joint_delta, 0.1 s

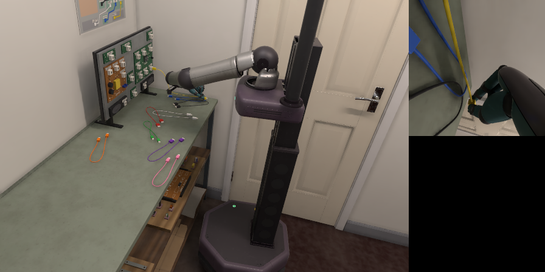R joints 7 113 -80 52 -144 -73 -138, 359 -424 885, -79 9 -61, -15 -99 4, 0, tips 15 36 125, 16 55 127, 7 44 64, -10 41 57, -21 40 52. Torso joints 866. Base. Camera 144 1252 1667, 9 -84 -53, -99 -15 7

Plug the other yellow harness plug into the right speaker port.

R493487503513507494503500t503526490i505473488m500501499r499501499l500501500 B500500500
